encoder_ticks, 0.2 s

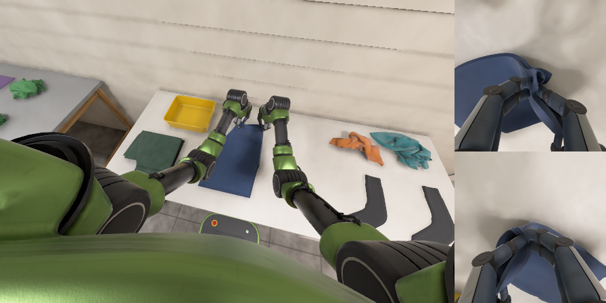R joints -13 32 74 14 -74 156, 678 -66 891, -8 -6 -100, -80 -60 10, 0, tips 0 -14 143, 12 -1 144, -12 1 144. L joints -13 32 74 14 -74 156, 677 66 890, -8 6 -99, 80 -60 -10, 1, tips 0 13 143, 12 -4 145, -12 -6 145. Torso joints 623. Base. Camera 100 15 1610, 47 11 -88, 22 -97 0
1902,2409,2890,2203,1207,3821,0,0,-14,143,12,-1,144,-12,1,144,1902,2410,2888,2203,1205,3821,1,0,13,143,12,-4,145,-12,-6,145,623,0,0,2048

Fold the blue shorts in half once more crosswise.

1898,2378,2983,2201,1151,3833,0,0,-4,139,12,-7,140,-12,-5,141,1900,2377,2985,2204,1149,3833,0,0,1,138,12,3,141,-12,3,141,623,0,0,2048
